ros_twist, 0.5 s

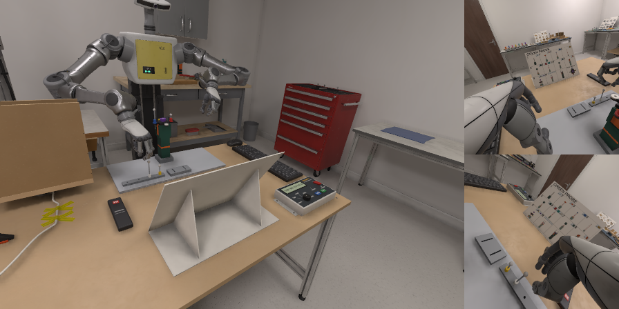R 716 -279 135, -1 0 -100, 94 35 -1, 22, tips 15 31 134, 26 69 135, 7 69 135, -11 44 71. L 596 80 245, 0 -41 -91, -100 0 0, 20, tips 15 -25 122, 17 -76 124, 7 -47 80, -11 -43 71. Base. Camera 1585 -525 557, -70 58 -42, 60 80 10

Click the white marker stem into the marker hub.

right_twist: {linear: {x: 0.006, y: -0.008, z: -0.095}, angular: {x: 0.00, y: 0.00, z: 0.00}}
right_gripper: {position: 0.022}
right_thumb: {thumb_x: 0.000, thumb_y: 0.000, thumb_z: 0.000}
right_index: {index_x: 0.000, index_y: 0.000, index_z: 0.000}
right_middle: {middle_x: 0.000, middle_y: 0.000, middle_z: 0.000}
right_ring: {ring_x: 0.000, ring_y: 0.000, ring_z: 0.000}
left_twist: {linear: {x: 0.000, y: 0.000, z: 0.000}, angular: {x: 0.00, y: 0.00, z: 0.00}}
left_gripper: {position: 0.021}
left_thumb: {thumb_x: 0.000, thumb_y: 0.000, thumb_z: 0.000}
left_index: {index_x: 0.000, index_y: 0.000, index_z: 0.000}
left_middle: {middle_x: 0.000, middle_y: 0.000, middle_z: 0.000}
left_ring: {ring_x: 0.000, ring_y: 0.000, ring_z: 0.000}
cmd_vel: {linear: {x: 0.000, y: 0.000}, angular: {z: 0.000}}
